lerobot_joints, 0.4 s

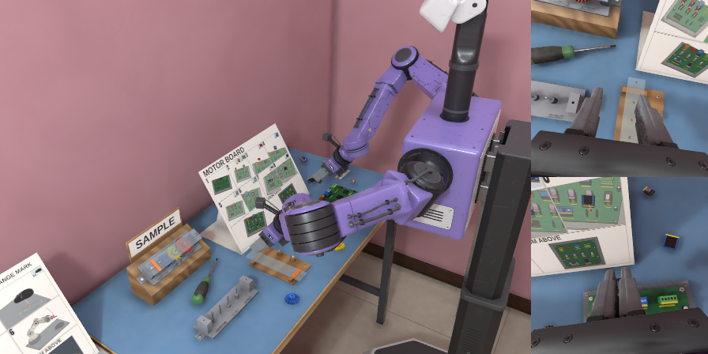R joints 112 43 38 126 12 67 95, 499 -186 113, 66 -2 -76, -3 -100 0, 8. L joints 114 68 37 132 13 58 72, 479 251 125, 64 -5 -77, -7 -100 0, 45. Torso joints 790. Base. Camera -113 1157 987, 46 -73 -51, -86 -51 -4
{"right_j1.pos": 111.6, "right_j2.pos": 42.7, "right_j3.pos": 38.0, "right_j4.pos": 126.4, "right_j5.pos": 11.7, "right_j6.pos": 66.7, "right_j7.pos": 94.6, "right_grip.pos": 9, "left_j1.pos": 113.6, "left_j2.pos": 68.3, "left_j3.pos": 37.2, "left_j4.pos": 132.2, "left_j5.pos": 13.0, "left_j6.pos": 57.8, "left_j7.pos": 71.6, "left_grip.pos": 48, "t1.pos": 789.5, "forward.pos": 0.0, "left.pos": 0.0, "turn_left.pos": 0.0}

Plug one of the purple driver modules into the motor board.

{"right_j1.pos": 102.9, "right_j2.pos": 30.5, "right_j3.pos": 39.9, "right_j4.pos": 130.2, "right_j5.pos": 2.2, "right_j6.pos": 83.5, "right_j7.pos": 104.6, "right_grip.pos": 7, "left_j1.pos": 113.5, "left_j2.pos": 68.3, "left_j3.pos": 37.2, "left_j4.pos": 132.3, "left_j5.pos": 13.0, "left_j6.pos": 57.9, "left_j7.pos": 71.6, "left_grip.pos": 48, "t1.pos": 789.5, "forward.pos": 0.0, "left.pos": 0.0, "turn_left.pos": 0.0}
